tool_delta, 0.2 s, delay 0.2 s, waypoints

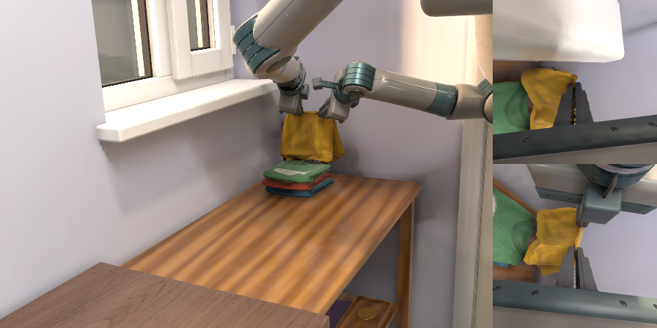R 205 298 1566, -22 45 87, 28 -82 50, 5. L 138 301 1628, 17 56 81, 28 -82 51, 3. Base. Camera 1285, -1 27 96, 100 5 0

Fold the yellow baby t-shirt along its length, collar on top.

R507483489501500501498 L504480486500500500499 B500500500
